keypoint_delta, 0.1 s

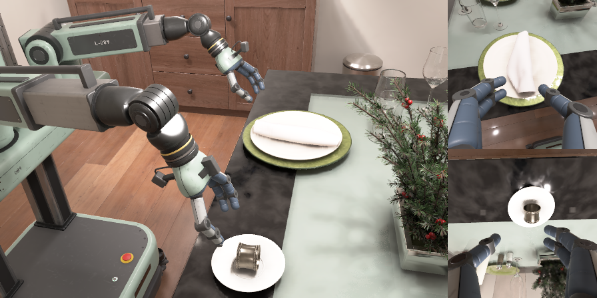R -26 528 550, 40 91 -9, 22 0 97, 71, tips 0 -45 145, 12 43 146, -12 43 146. L 60 545 1094, 60 74 -31, -46 0 -89, 52, tips 0 35 146, 12 -35 147, -12 -34 146. Camera 684, -3 56 83, 100 5 0

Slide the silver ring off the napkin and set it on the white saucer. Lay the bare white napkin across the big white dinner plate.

R500500500499500495501500504t500500500i500500500m500500500 L497496503499499500499499500t500500499i500500500m500500500
